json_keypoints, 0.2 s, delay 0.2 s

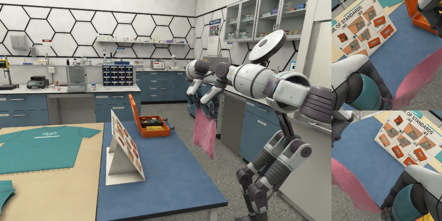R 553 11 1096, -33 -8 -94, 87 35 -34, 0, tips 19 49 154, 26 63 155, 9 56 79. L 521 231 1096, -34 -2 -94, -94 12 33, 0, tips 19 -48 154, 25 -63 155, 9 -56 79. Base. Camera 903 1322 1445, -10 -95 -28, -99 10 3
{"right": {"points": [592.7, 20.7, 1208.7, 543.9, 7.8, 1099.4, 561.4, 14.8, 1092.6], "thumb": [19.2, 49.0, 153.7], "index": [26.5, 63.0, 154.7], "middle": [8.7, 55.9, 78.5]}, "left": {"points": [561.2, 232.9, 1209.3, 511.4, 232.2, 1099.6, 530.1, 229.9, 1093.0], "thumb": [18.6, -48.0, 153.6], "index": [25.4, -63.0, 154.7], "middle": [8.8, -55.7, 78.8]}, "base": [0.0, 0.0, 0.000]}

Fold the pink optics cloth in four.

{"right": {"points": [594.1, 10.9, 1205.7, 545.2, -1.7, 1096.4, 562.7, 5.1, 1089.6], "thumb": [22.8, 70.3, 146.4], "index": [28.7, 43.4, 147.1]}, "left": {"points": [560.5, 242.3, 1207.0, 511.0, 241.9, 1097.3, 529.7, 239.8, 1090.6], "thumb": [23.1, -68.1, 146.8], "index": [28.6, -44.4, 146.9], "middle": [8.8, -55.3, 79.2]}}
